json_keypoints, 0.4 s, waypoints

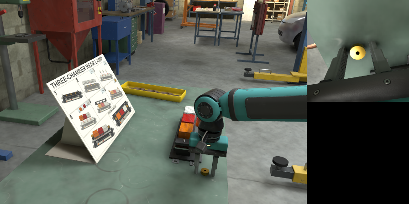R 301 -282 15, 0 0 -100, 92 -39 0, 40. Camera 604 386 546, -18 -90 -39, -98 18 3
{"arm": {"points": [300.6, -282.6, 134.6, 273.0, -270.7, 14.6, 328.5, -294.2, 14.6]}}

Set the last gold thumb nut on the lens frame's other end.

{"arm": {"points": [300.5, -283.7, 141.3, 291.4, -279.7, 21.3, 309.8, -287.5, 21.3]}}
